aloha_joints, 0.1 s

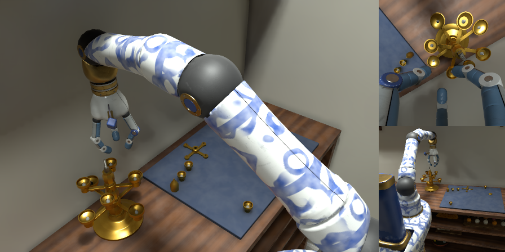R joints -10 45 -20 59 14 80 -33, 633 3 254, -4 1 -100, 90 43 -3, 39, tips 0 -28 147, 24 13 147, -24 14 147. Torso joints 585. Base. Camera 53 394 802, 53 -61 -60, -77 -64 -3
[-0.174, 0.788, -0.345, 1.031, 0.249, 1.402, -0.576, 0.28, 0.000, -0.028, 0.147, 0.024, 0.013, 0.147, -0.024, 0.014, 0.147, 0.585, 0.000, 0.000, 0.000]

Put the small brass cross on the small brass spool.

[-0.089, 0.814, -0.324, 1.084, 0.239, 1.313, -0.736, 0.28, 0.000, -0.028, 0.147, 0.024, 0.013, 0.147, -0.024, 0.014, 0.146, 0.585, 0.000, 0.000, 0.000]
